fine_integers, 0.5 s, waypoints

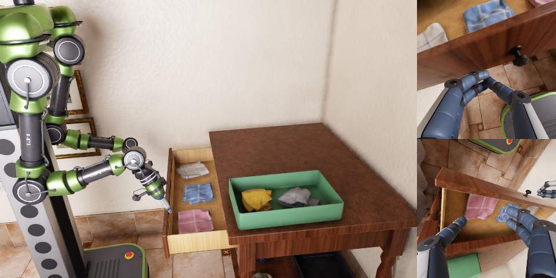R 394 -184 809, 23 41 -88, -38 87 31, 69, tips 0 -44 146, 12 43 147, -12 43 147. L 360 167 668, 65 -6 -76, -39 -89 -26, 0, tips 0 4 143, 12 -4 146, -12 -4 146. Base. Camera 442 -1187 1542, 12 89 -43, 99 -16 -5
39434,-18412,80890,-4818,27457,5363,6950,0,-4393,14561,1152,4275,14698,-1152,4259,14692,35988,16689,66805,-27616,7098,-10403,0,0,371,14342,1151,-390,14575,-1151,-355,14601,0,0,0

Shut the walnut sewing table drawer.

39229,-19152,80916,-4007,27408,5493,6966,0,-4445,14548,1152,4264,14716,-1151,4294,14693,36330,16682,65707,-27359,7216,-10572,0,0,502,14421,1152,-409,14588,-1151,-413,14617,30,2,0
